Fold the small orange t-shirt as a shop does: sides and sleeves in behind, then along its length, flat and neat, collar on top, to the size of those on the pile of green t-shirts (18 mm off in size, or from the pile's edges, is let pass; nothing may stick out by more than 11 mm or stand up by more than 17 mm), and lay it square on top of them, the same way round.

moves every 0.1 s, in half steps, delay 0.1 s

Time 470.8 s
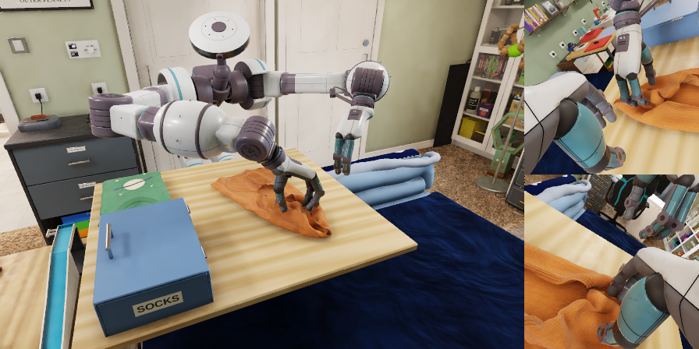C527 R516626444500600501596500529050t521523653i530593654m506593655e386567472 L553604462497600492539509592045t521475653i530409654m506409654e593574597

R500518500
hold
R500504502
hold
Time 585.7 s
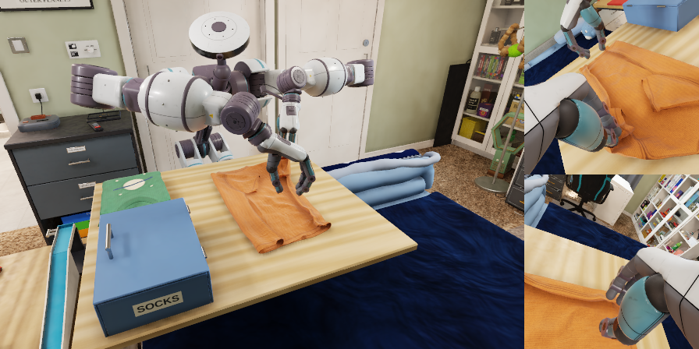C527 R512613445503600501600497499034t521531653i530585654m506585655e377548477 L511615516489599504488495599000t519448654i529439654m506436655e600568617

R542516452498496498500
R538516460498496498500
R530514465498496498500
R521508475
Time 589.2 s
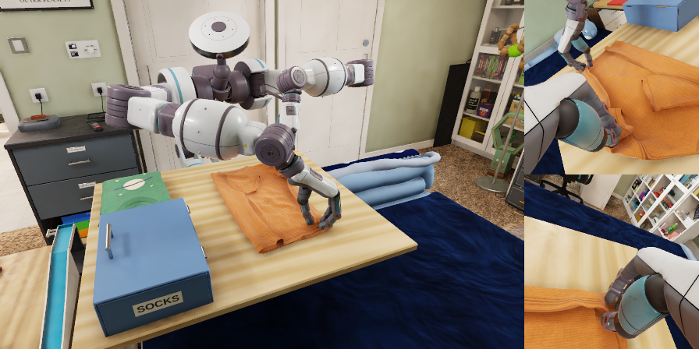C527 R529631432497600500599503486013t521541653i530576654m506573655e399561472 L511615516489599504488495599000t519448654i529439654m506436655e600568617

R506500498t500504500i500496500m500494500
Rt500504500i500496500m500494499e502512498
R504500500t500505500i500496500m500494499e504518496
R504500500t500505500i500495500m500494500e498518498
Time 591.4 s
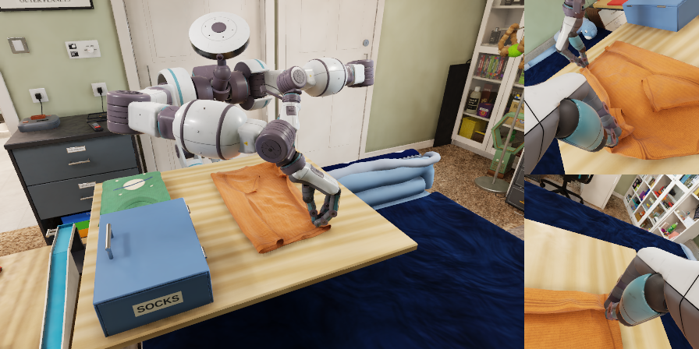C527 R529628431497600500599503487000t519554653i526565655m506560654e399564472 L511615516489599504488495599000t519448654i529439654m506436655e600569617

R494492496
R496494498
Rt502498500i504499500m500505500
hold
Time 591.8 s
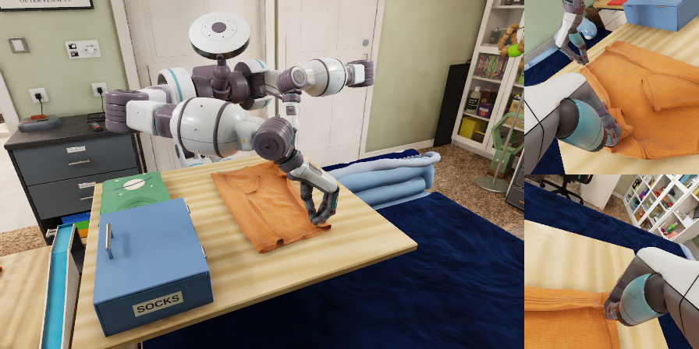C527 R528626431497600500599503487000t519554653i526565655m506560654e398563472 L511615516489599504488495599000t519448654i529439654m506436655e600569617

Rt502498500
Rt501502499i501497499m500501500
Rt502506498i500495498m500498499
Rt501504499i500497499m500499500
Rt501501499i500499499
Ri500500499m500501500
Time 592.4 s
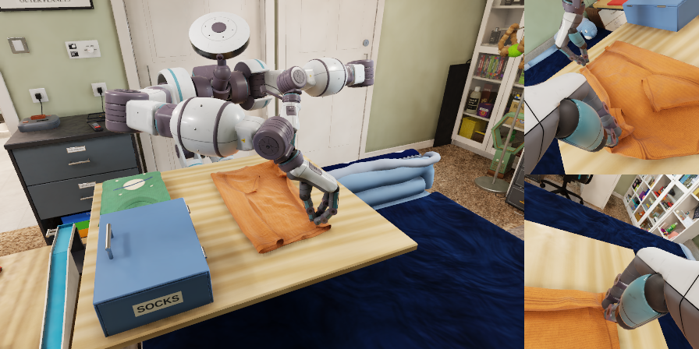C527 R528626431497600500599503487000t520552653i531565655m506564654e398563472 L511615516489599504488495599000t519448654i529439654m506436655e600569617

R502500504t501494500i500506500m500507500
R502500506498500500500t501484501i500514501m500514501
Rt501482501i500518501m500518501
R500500502t501485500i499514500m500514500
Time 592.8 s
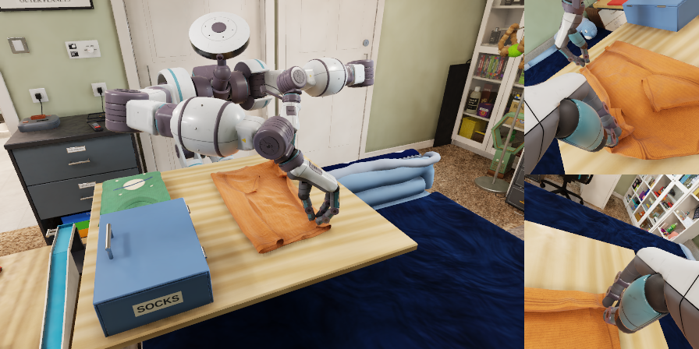C527 R528626431496600500599503487005t521545653i531571655m506571654e398563472 L511615516489599504488495599000t519448654i529439654m506436655e600569617

Rm500508499
Rt500497500
hold
R500500502
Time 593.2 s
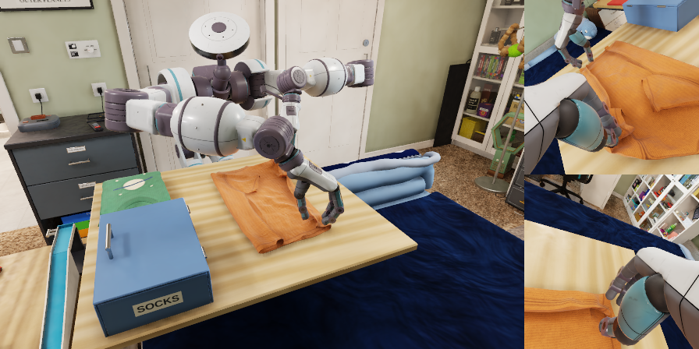C527 R528626432497600499599503487034t521531653i530585655m506585654e398563472 L511615516489599504488495599000t519448654i529439654m506436655e600569617

R500500508496500502500
R499500512492500502500
R501498512492500502500
R502500508494500500500
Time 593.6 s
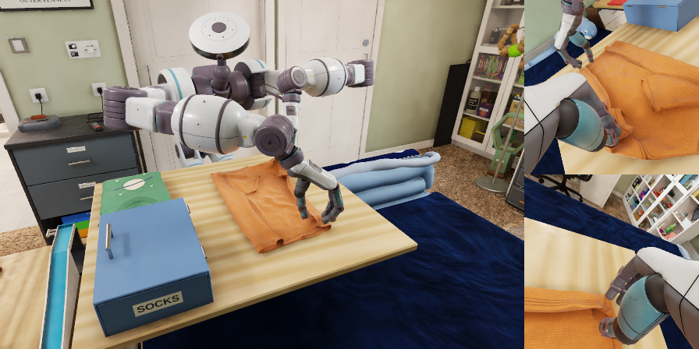C527 R528626433496600496599504486034t521531654i530585655m506585654e397561472 L511615516489599504488495599000t519448654i529439654m506436655e600569617

R502506502
R500512500
R500518500
R500520500
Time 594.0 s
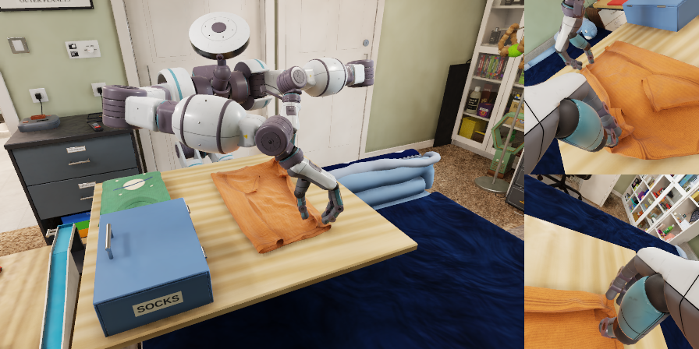C527 R528627434496600494599503486034t521531654i530585655m506585654e396561472 L511615516489599504488495599000t519448654i529439654m506436655e600569617

R500518500
R500512500
hold
hold
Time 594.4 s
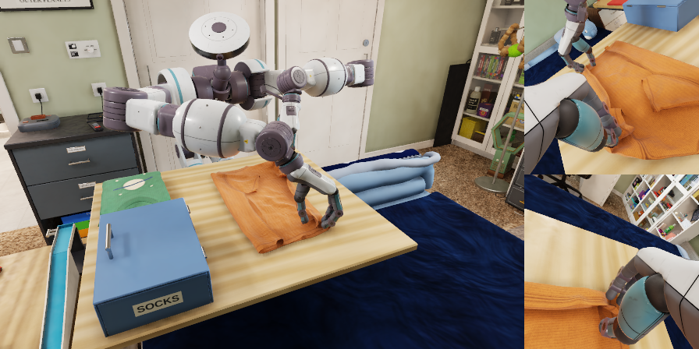C527 R528631434496600494599503486034t521531654i530585655m506585654e397562472 L511615516489599504488495599000t519448654i529439654m506436655e600569617

R500500500
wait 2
R500502500
hold
R500502500
R500502500
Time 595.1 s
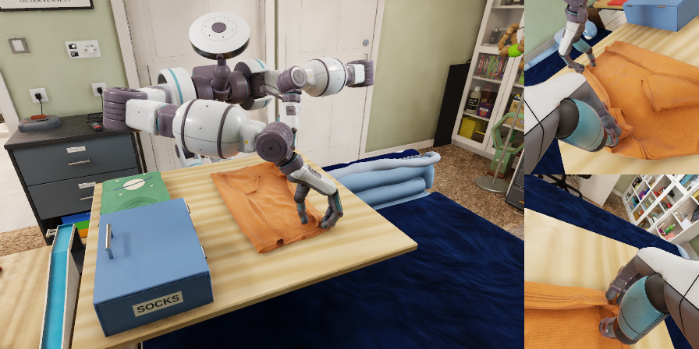C527 R528631434496600494599503486034t521531654i530585655m506585654e397562472 L511615516489599504488495599000t519448654i529439654m506436655e600569617

R500504500
hold
R500502500
R500502500
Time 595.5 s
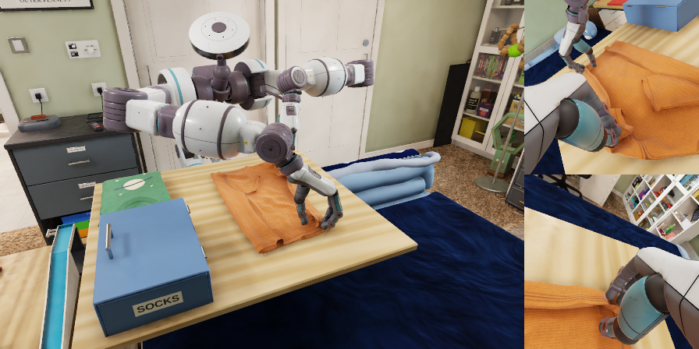C527 R528632434496600494599503486034t521531654i530585655m506585654e397563472 L511615516489599504488495599000t519448654i529439654m506436655e600569617

R498504500
hold
R500504500
hold
Ri501500500m500501501
Ri501501499
hold
R500504500500500502500
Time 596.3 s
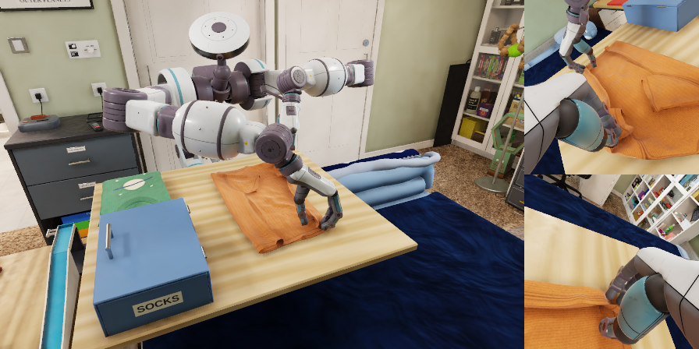C527 R528632434496600494599503486034t521531654i530585654m506585655e396563472 L511615516489599504488495599000t519448654i529439654m506436655e600569617

R500502500t500504500i500499501m500497500
R502502500t500506500i500498501m500495500
Rt500506500i500497501m500494500
R502502498t500505500i500495500m500494500
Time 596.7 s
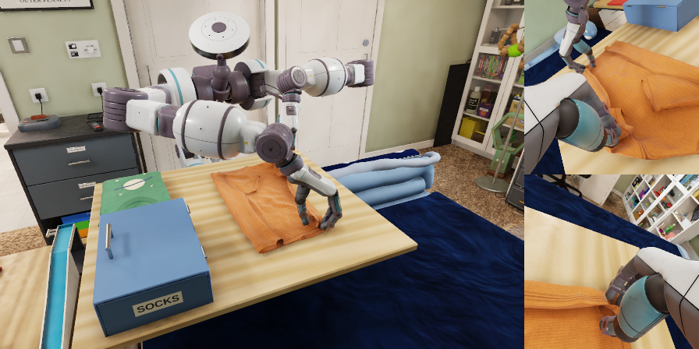C527 R528632434496600494599503486028t521535654i530584655m506582655e397563472 L511615516489599504488495599000t519448654i529439654m506436655e600569617

R502502498t500505500i500494500m500494500
R504502500t500505500i500494500m500494500
R504502500t500505500i500494500m500494500
Rt500505500i500494500m500494500
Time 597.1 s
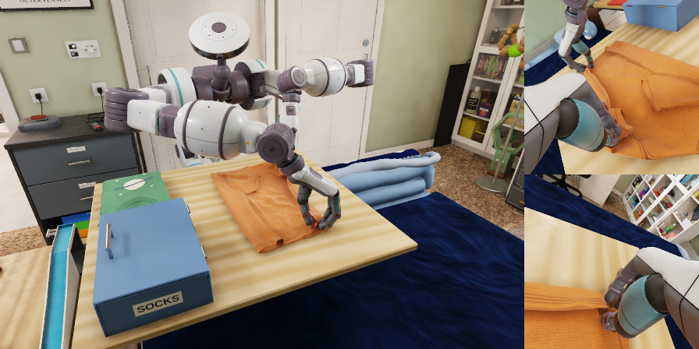C527 R529632434496600494599503486015t522541654i530577655m506575655e398563472 L511615516489599504488495599000t519448654i529439654m506436655e600569617

R502502498t500505500i500494500m500494500
R504502498t500505500i500494500m500494500
Rt500505500i500494500m500494500
R502502500t500506499i500494499m500494499
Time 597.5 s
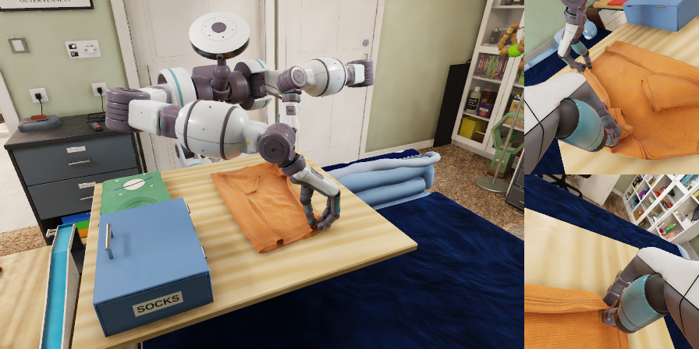C527 R530632433496600494599504486002t522547654i530570655m506567655e398563472 L511615516489599504488495599000t519448654i529439654m506436655e600569617

R502502500t500506499i500493499m500494499
Rt500507499i500493499
R502502500t500504499i500496499m500498499
R502502500t501516495i499490496m501494497
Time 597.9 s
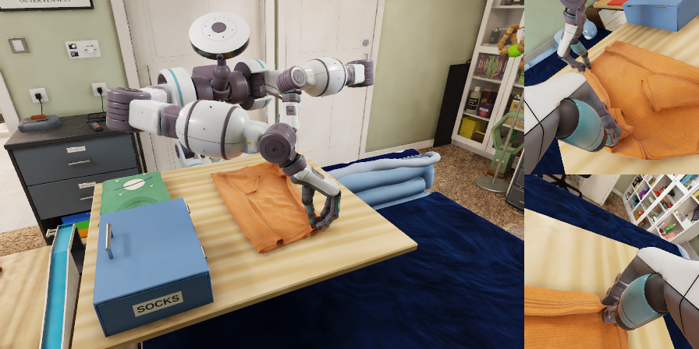C527 R530632433496600494599504486000t522547655i530567656m505563655e399563472 L511615516489599504488495599000t519448654i529439654m506436655e600569617

Rt502527490i499483493m501491496
Rt503533487i498479491m501489495
R500500500
hold
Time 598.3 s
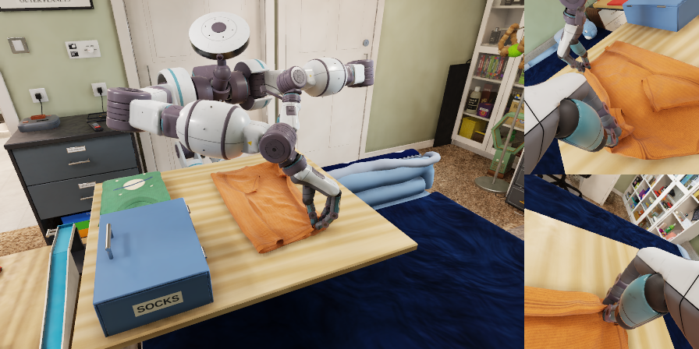C527 R530632433495600494599504486000t520549654i527567655m505561654e399563472 L511615516489599504488495599000t519448654i529439654m506436655e600569617

Rt505532487i504478491m502491495
hold
hold
hold
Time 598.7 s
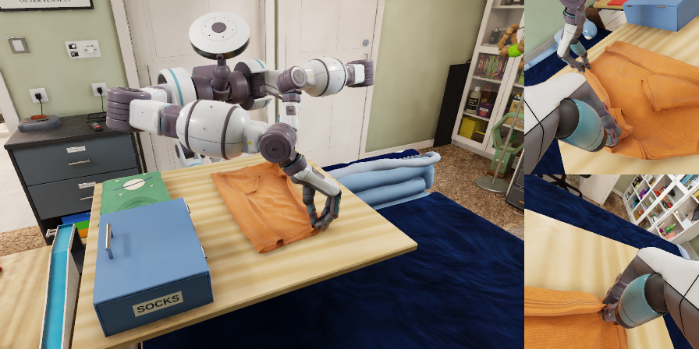C527 R530632433495600494599504486000t522550654i530568656m506561654e399563472 L511615516489599504488495599000t519448654i529439654m506436655e600569617

hold
R498498498
R498494498
R496488496
R494486496
R492484496
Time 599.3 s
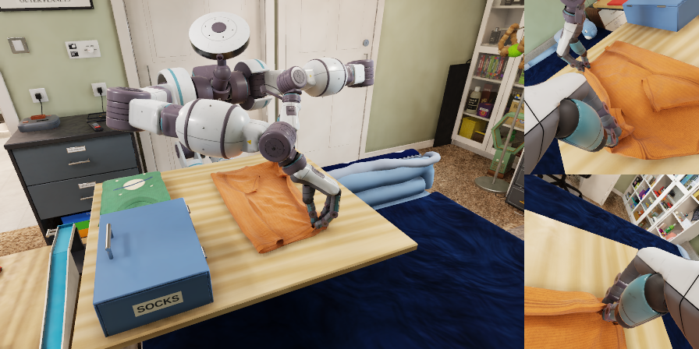C527 R530631433495600494599504486000t523550654i531568656m506560654e399562472 L511615516489599504488495599000t519448654i529439654m506436655e600569617

R492486498
R494486498
R496490498
R498494498
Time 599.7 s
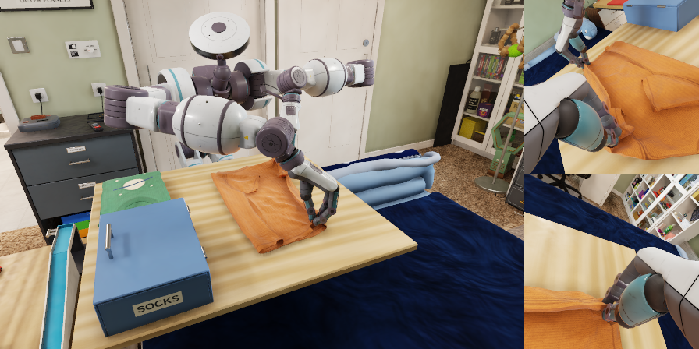C527 R528627432495600494599504486000t523550654i531568656m506560654e397561472 L511615516489599504488495599000t519448654i529439654m506436655e600569617

hold
hold
hold
R500500498 L496498498500498500500
R498498498 L490496496500496500500
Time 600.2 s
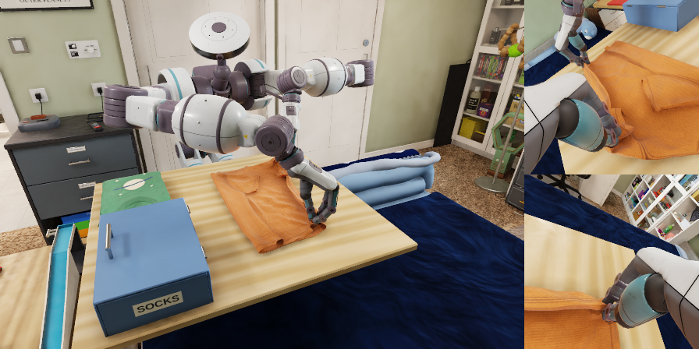C527 R528627432495600494599504486000t523550654i531568656m506560654e397560472 L511615516489599504488495599000t519448654i529439654m506436655e600569617

R496496498 L482492493500492498500
R494496496 L474488491500488496500
R494496496 L467486486500486496500
R492496494500502498500 L461488484502484496500
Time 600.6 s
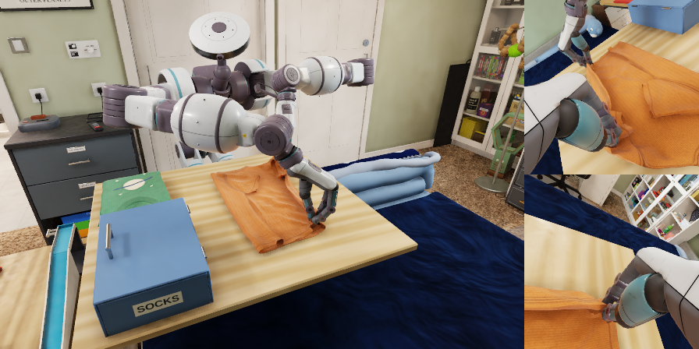C527 R527626431495600494599504486000t523550654i531568656m506560654e397560472 L507613514490599503481495598000t519448654i529439654m506436655e598566612

R492496494 L459492482502482494500
R492498494 L459494482502482494500e465464432
R492498496 L459498482502482494500
R492500496 L459502482502482496500
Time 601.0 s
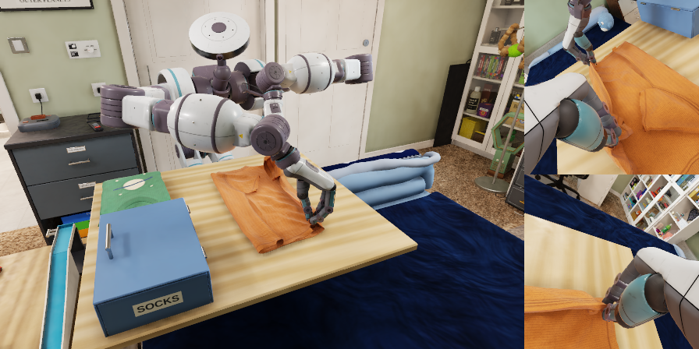C527 R526625430496600494599503485000t523550654i531568656m506560654e395560472 L499611510493600504468494595000t519447654i529439654m506436655e592561599

R492500496 L455506480500484496500
R492502494 L455508478500484496500
R490502494 L457510478502484496500
R490504494 L459514480502482496500e453482438
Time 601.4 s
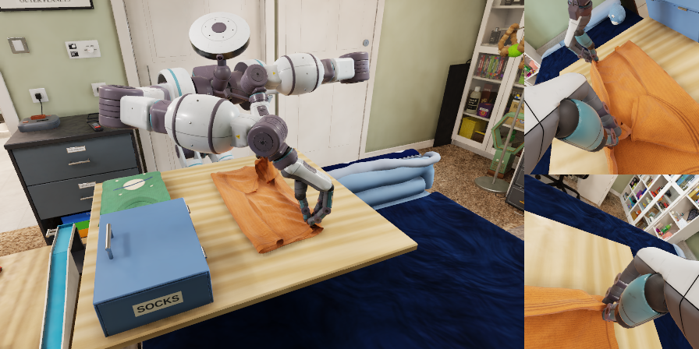C527 R524625429496600494599503485000t523550654i531568656m506560654e394561472 L490613506495600503456495590000t519447654i529439654m506436655e584557585

R492504496502500500500 L459516480502482496500
R492504496 L461516480502484496500
R492506496 L463518482500486498500
R492508496 L465524484500486500500
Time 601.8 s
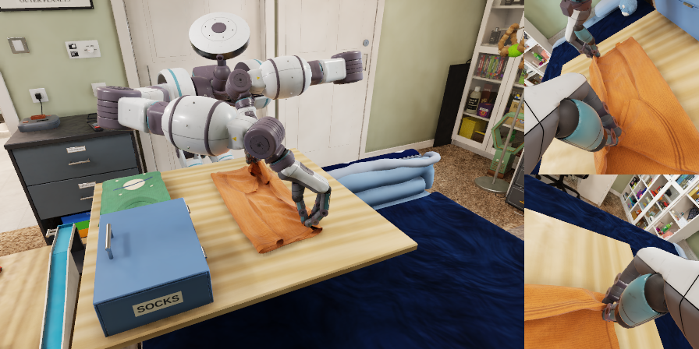C527 R522626428496600495599503485000t523550654i531568656m506560654e393561472 L481616502497600505446494584000t518447654i529439654m506436655e574555572

R494508496 L467530484500486500500
R494508496 L469532485500486500500
R492508496 L473532487500488500500e466508464
R494508496 L476528489498490500500
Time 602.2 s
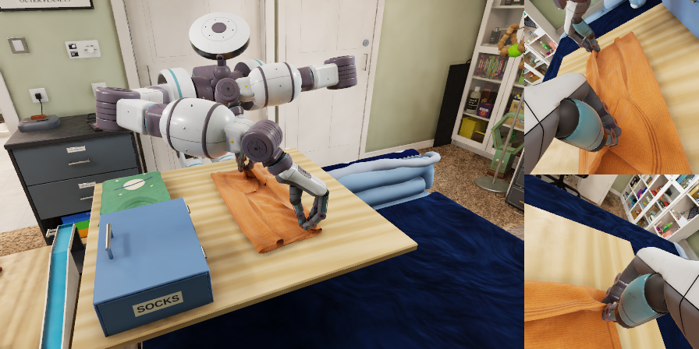C527 R521628427496600495599503485000t523550654i531568656m506560654e392562472 L474622499496600504437494578000t518447654i529439654m506436655e566557562

R496504498 L484522493498492500500
R498506500 L490516498500494500500
hold
hold
